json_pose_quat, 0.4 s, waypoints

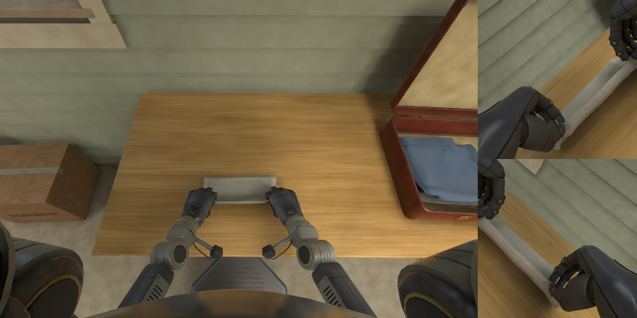R 344 -101 856, 42 15 -90, 85 30 44, 0, tips 16 44 122, 22 60 126, 4 57 125, -12 52 122, -28 54 109. L 340 95 856, 43 -13 -90, -86 26 -45, 0, tips 16 -45 122, 20 -59 126, 4 -54 124, -12 -51 122, -28 -53 109. Base. Head 1 60. Camera 97 1 1561, 50 1 -87, 2 -100 0
{"right": {"position": [0.344, -0.101, 0.856], "rotation": [0.130, 0.563, 0.795, 0.185], "gripper": 0.000, "thumb": [0.016, 0.044, 0.122], "index": [0.022, 0.060, 0.126], "middle": [0.004, 0.057, 0.125], "ring": [-0.012, 0.052, 0.122], "little": [-0.028, 0.054, 0.109]}, "left": {"position": [0.340, 0.095, 0.856], "rotation": [0.135, -0.581, 0.781, -0.185], "gripper": 0.000, "thumb": [0.016, -0.045, 0.122], "index": [0.020, -0.059, 0.126], "middle": [0.004, -0.054, 0.124], "ring": [-0.012, -0.051, 0.122], "little": [-0.028, -0.053, 0.109]}, "base": [0.000, 0.000, 0.000], "head": [0.018, 1.048]}

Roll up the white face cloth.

{"right": {"position": [0.334, -0.101, 0.834], "rotation": [0.142, 0.553, 0.796, 0.201], "thumb": [0.018, 0.065, 0.111], "index": [0.020, 0.043, 0.119], "middle": [0.005, 0.050, 0.122], "ring": [-0.012, 0.053, 0.122], "little": [-0.028, 0.055, 0.109]}, "left": {"position": [0.330, 0.094, 0.834], "rotation": [0.147, -0.570, 0.783, -0.201], "thumb": [0.018, -0.065, 0.112], "index": [0.020, -0.041, 0.118], "middle": [0.004, -0.049, 0.121]}, "head": [0.020, 1.046]}
